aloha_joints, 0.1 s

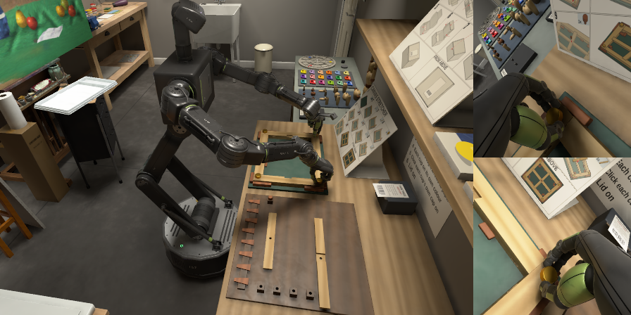R joints 75 38 -94 76 68 -39 22, 615 -182 51, 0 0 -100, 91 42 0, 19, tips 15 31 124, 24 65 125, 6 66 125, -10 40 64, -21 39 58. L joints 65 10 -71 56 27 -102 110, 609 173 52, -1 0 -100, -31 -95 0, 20, tips 16 -34 123, 24 -68 124, 6 -71 124, -10 -41 65, -22 -39 58. Torso joints 443. Base. Camera 469 -1187 926, -16 77 -61, 98 18 -3
[1.134, 0.182, -1.238, 0.969, 0.480, -1.772, 1.928, 0.21, 0.016, -0.034, 0.123, 0.024, -0.068, 0.124, 0.006, -0.071, 0.124, -0.010, -0.041, 0.065, -0.022, -0.039, 0.058, 1.301, 0.670, -1.636, 1.321, 1.181, -0.673, 0.386, 0.20, 0.015, 0.031, 0.124, 0.024, 0.065, 0.125, 0.006, 0.066, 0.125, -0.010, 0.040, 0.064, -0.021, 0.039, 0.058, 0.443, 0.000, 0.000, 0.000]

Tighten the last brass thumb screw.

[1.142, 0.223, -1.276, 1.034, 0.512, -1.743, 1.906, 0.04, 0.017, -0.050, 0.117, 0.022, -0.060, 0.123, 0.006, -0.062, 0.122, -0.010, -0.040, 0.062, -0.020, -0.040, 0.055, 1.300, 0.672, -1.633, 1.346, 1.097, -0.697, 0.516, 0.05, 0.017, 0.049, 0.117, 0.022, 0.055, 0.122, 0.006, 0.056, 0.121, -0.010, 0.040, 0.061, -0.020, 0.040, 0.055, 0.442, 0.000, 0.000, 0.000]
